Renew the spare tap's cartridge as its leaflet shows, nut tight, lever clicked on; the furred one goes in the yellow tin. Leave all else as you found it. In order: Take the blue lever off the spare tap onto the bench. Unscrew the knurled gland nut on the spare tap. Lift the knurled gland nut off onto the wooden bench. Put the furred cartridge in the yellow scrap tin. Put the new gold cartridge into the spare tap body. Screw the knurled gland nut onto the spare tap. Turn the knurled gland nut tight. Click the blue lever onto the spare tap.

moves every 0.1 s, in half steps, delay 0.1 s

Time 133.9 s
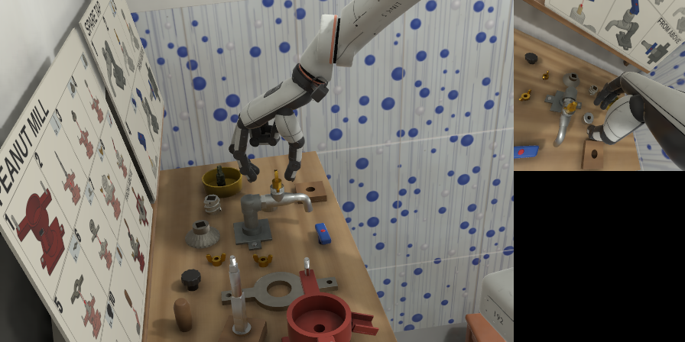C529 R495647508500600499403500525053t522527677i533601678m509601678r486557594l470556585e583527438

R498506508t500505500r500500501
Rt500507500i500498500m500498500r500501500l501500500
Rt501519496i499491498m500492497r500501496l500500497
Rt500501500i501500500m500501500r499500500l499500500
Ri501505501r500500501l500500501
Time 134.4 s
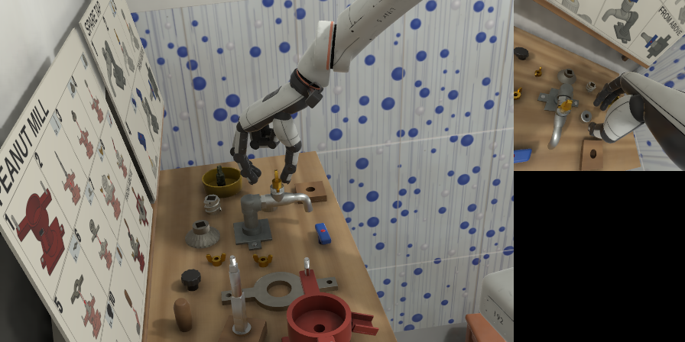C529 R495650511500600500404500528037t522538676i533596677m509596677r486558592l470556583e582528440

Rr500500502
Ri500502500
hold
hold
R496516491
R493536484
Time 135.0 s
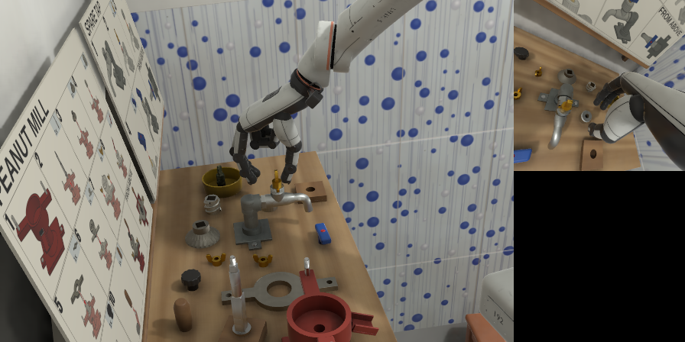C529 R494650511500600500404500528046t522533676i534600678m509600677r486557593l470556584e582528440

R493546486
R496544491
R501540496
R502534498
R502518498
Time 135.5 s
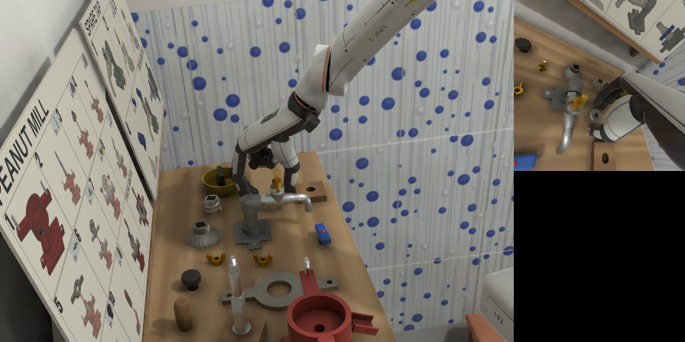C529 R493661508501600500404501528046t522533677i534600678m509600677r486557594l470556584e578531443

hold
hold
R500498500
Rt500503500i500498500m500498500
Rt500505500i500496500m500496500
Rt500505500i500496500
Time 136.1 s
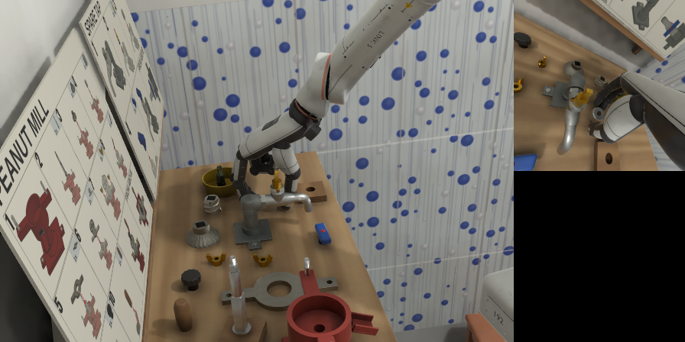C529 R493663509500600500404500528045t522533677i534600678m509600678r486557594l470556584e577532444

Rt500504500i500496500m500496500
Rt500504500i500496500m500496500
Rt500504500i500496500m500496500
Rt499504500i500496500m500496500
Rt499499500i500495500m500496500
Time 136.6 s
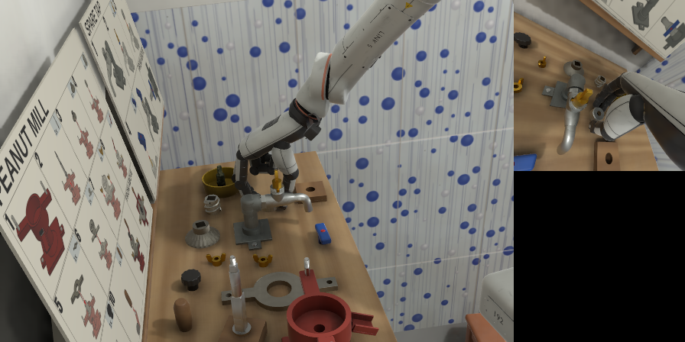C529 R493663509500600500404500528032t522540677i534593678m509593678r486557594l470556584e577532444

Ri500495500m500501500
Rt501509498i499497499m500497499r500500499l500500499
Rt502521495i499495498m500493497r500500496l500500496
Rt502521495l501501496
R500494498t502517496i499493498r500500496l501501496
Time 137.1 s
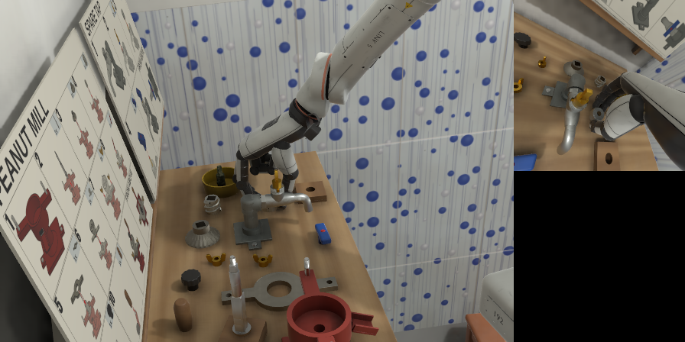C529 R493663509500600500404500528028t521542676i534590678m509591677r486557592l470556583e577532444

R500476498t502517495i498491497m500491497r500500496l501501497
R500452498r500501496l501501497
R500426498500498500500t502519495m499490497r500501496l500501497
R501408496500494500500t502520494i498490497m499490496r500501496l500501497
R504400489500480498500t503523493i498489497m499489496r500501496l500501497
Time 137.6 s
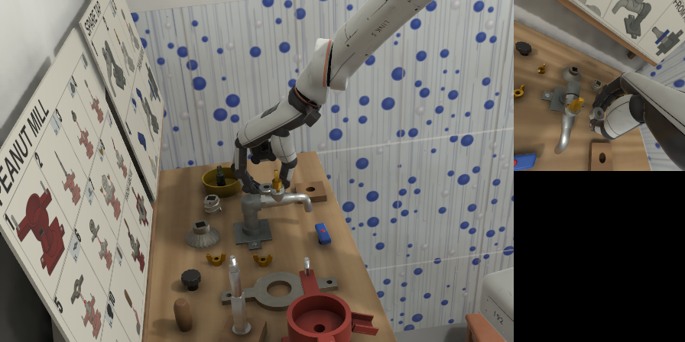C529 R493654508500600500404500528027t521543676i534590678m509591678r486558585l470558577e580529440

R507404479498462498500t503524493i498488497m500489496r500501496l500501497
R508424471498446500500r499501497l500501497
R509446465498436500500r499502498
R510466463498432500500
R510476463497430497500
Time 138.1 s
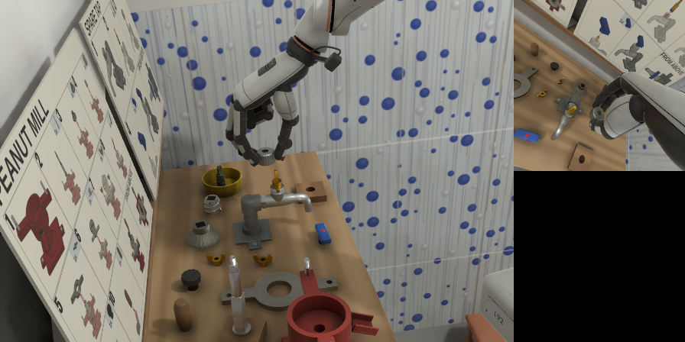C529 R495631502500600502401500484026t521543676i533590678m509591678r486560580l469559572e585526437

R510482463497430497500
R508482465496432499500
R508482463496432499500
R509486465495434497500
R506500471497448497500
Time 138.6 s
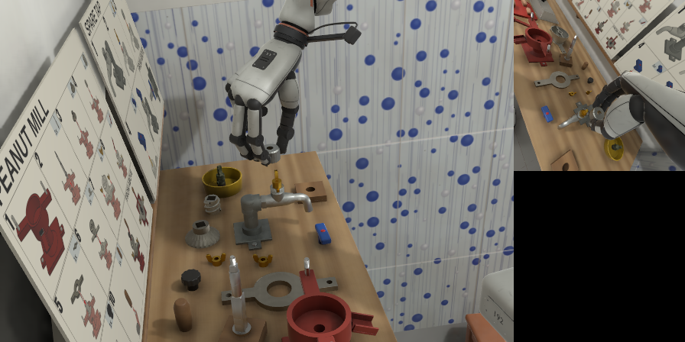C529 R497627493499600502427501432026t521543676i533590678m509591678r486560580l469559572e580530442

R505514478497464497500
R503514488497480497500
hold
hold
hold
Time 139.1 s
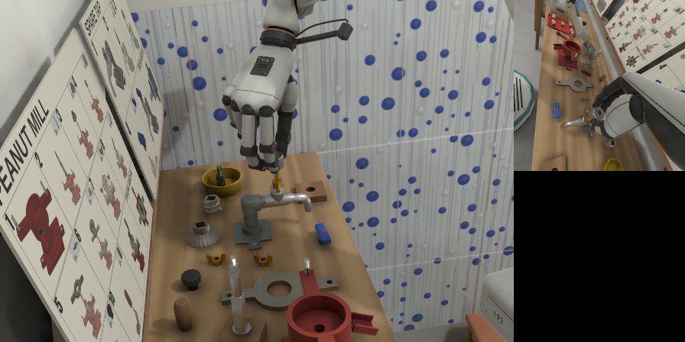C529 R498628489500600501450501413026t521543676i533590678m509591678r486560580l469559572e575533445

R504510499
R504522499
R504528499
R502524498
R502524498500500500500
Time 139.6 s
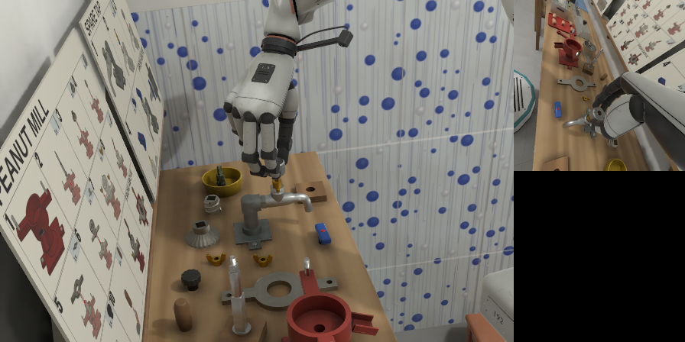C529 R499632489501600500450501414026t521543676i533590678m509591678r486560580l469559572e574534446

R500524498
R500524498
R502520498
R503510497
hold
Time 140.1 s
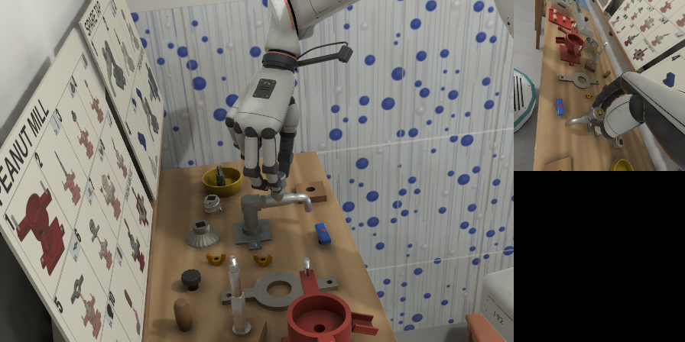C529 R499639489501600500450501414026t521543676i533590678m509591678r486560580l469559572e573536448

hold
R502500498500522500500
R503500497500548500500
R503500497502572500500
R503500497502592500500
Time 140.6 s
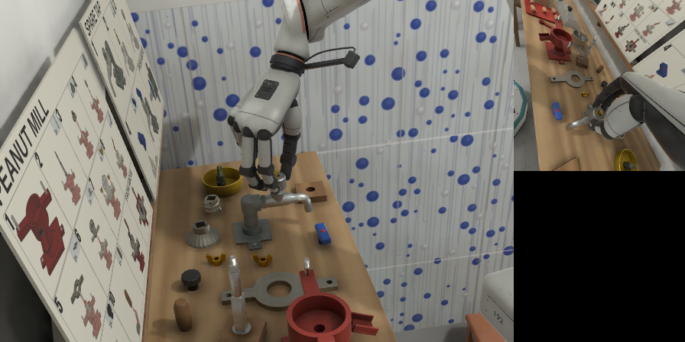C529 R499640489501600500431501428026t521543676i533590678m509591677r486560580l469559572e576533446

R503500497502600500500
R503500497502596500500
R503500495504588501500
R503500495504576501500
R503500495504564501500
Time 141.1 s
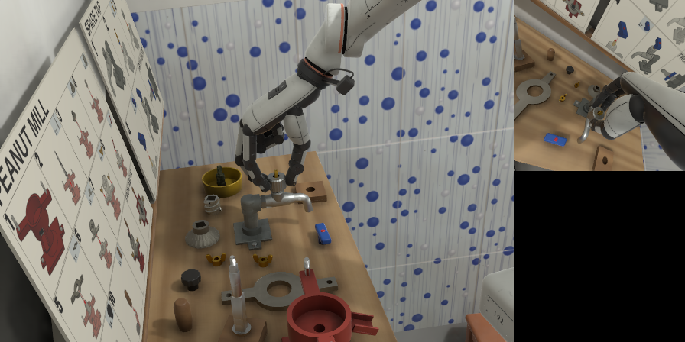C529 R499639489501600499400501505026t521543676i533590678m509591678r486560580l469559572e590522429

R503502497504554499500
R503502497502544498500t504523493m500488495r500501499
R503500497502536498500
R503500497502530498500
R503502497502526498500
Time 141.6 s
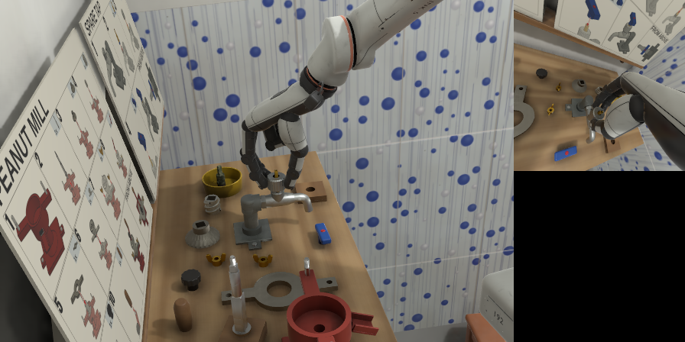C529 R498639489500600500412501548026t521543676i534590678m509591677r486561579l469559572e595519420

R503500497500524500500
R503500497500522500500
R503500497500522498500
R503500497500522498500
R503502497500524498500
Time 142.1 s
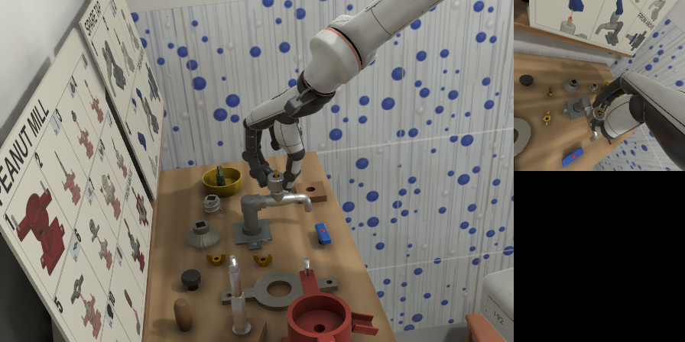C529 R498639488500600500425500566026t521544676i534590678m509591677r486561579l469559572e595519418

R503502497500526498500
R503502497500532498500
R503502497500538498500
R501502496500548498500
R501502496500556498500
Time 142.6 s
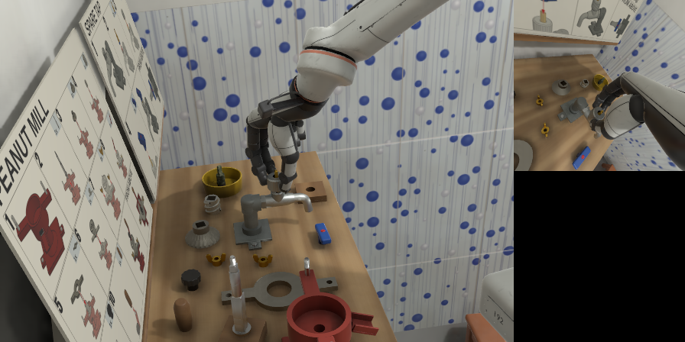C529 R498639488499600500447500585026t521544676i534590678m509592677r486561579l469559572e594519416

R501500496500558498500
R501500496500554498500
R503500497500536498500
hold
hold
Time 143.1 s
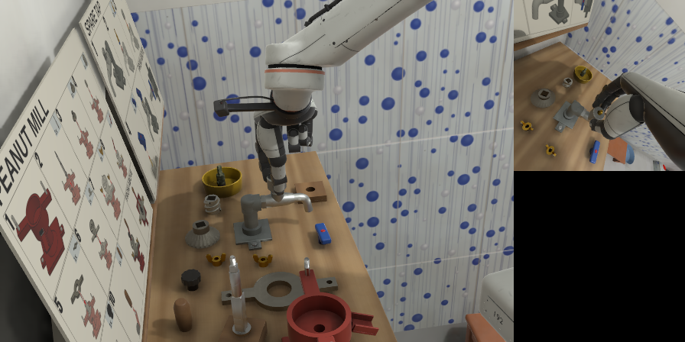C529 R498639488499600500487500599026t521544676i534590678m509591677r486561579l469559572e587520417

Rt504520494i498489496m499488496
R502502498498500498500t502509498i499495499m500495499
R504504501495500497500t499500500i500500501m501500500
R507504504488502497500t500499500i500501500m500501500
R510508510482502498500t500499500i500501500m500502500
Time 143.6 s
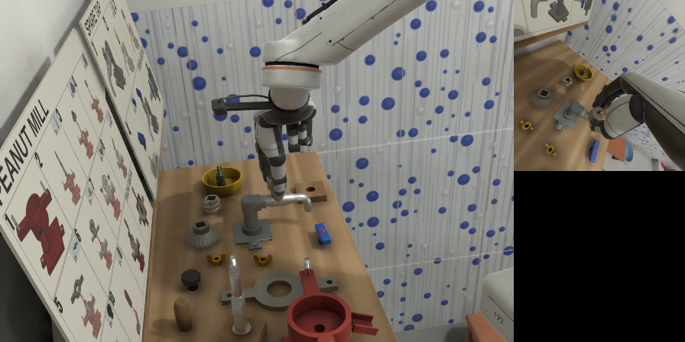C529 R498639488501600498487502599029t522542677i534592679m509592678r486561579l469559572e586521418

R511510515476500497500t500498500i500501499m500502500
R512510519472500496500t499497500i500503500m500504500
R512508521470500498500t500491499i499510499m500509500r500498506l501498505
R510508521472500498500t500484499i500514500m500514500r500498505l500498505
R508506518474500498500t500483499i500513500m500513500r500497510l501497508
